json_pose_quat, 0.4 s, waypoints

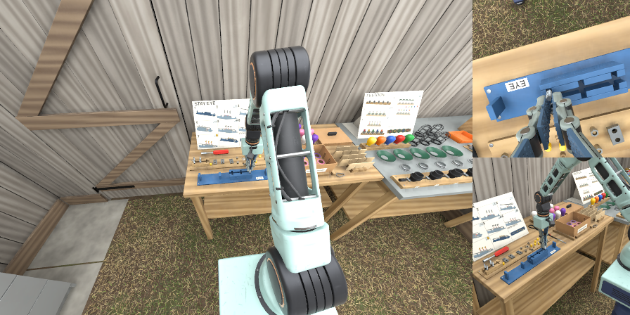R 526 -9 80, 0 0 -100, 2 100 0, 6. Base. Camera -1 126 725, 68 -8 -73, -12 -99 0
{"arm": {"position": [0.526, -0.009, 0.080], "rotation": [0.002, -0.008, -1.000, 0.002], "gripper": 0.006}, "base": [0.000, 0.000, 0.000]}

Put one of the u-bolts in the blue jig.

{"arm": {"position": [0.526, -0.009, 0.078], "gripper": 0.018}}
